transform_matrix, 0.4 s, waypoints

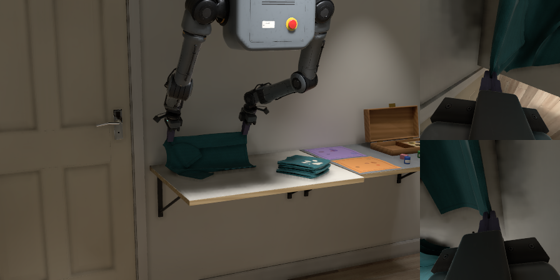R 610 -197 163, 42 1 -91, 91 1 42, 4. L 606 204 162, 42 1 -91, -91 -1 -42, 4. Base. Camera -1898 975 726, 91 -36 -21, -37 -93 -1
right matrix: -0.013 0.907 0.421 0.610 1.000 0.010 0.009 -0.197 0.004 0.421 -0.907 0.163; gripper: 0.004
left matrix: 0.008 -0.909 0.417 0.606 -1.000 -0.006 0.007 0.204 -0.004 -0.417 -0.909 0.162; gripper: 0.004
base: 0.000 0.000 0.000

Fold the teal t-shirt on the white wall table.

right matrix: -0.004 0.904 0.428 0.606 1.000 0.003 0.002 -0.198 0.000 0.428 -0.904 0.161; gripper: 0.003
left matrix: 0.008 -0.902 0.432 0.603 -1.000 -0.009 0.001 0.204 0.003 -0.432 -0.902 0.162; gripper: 0.001
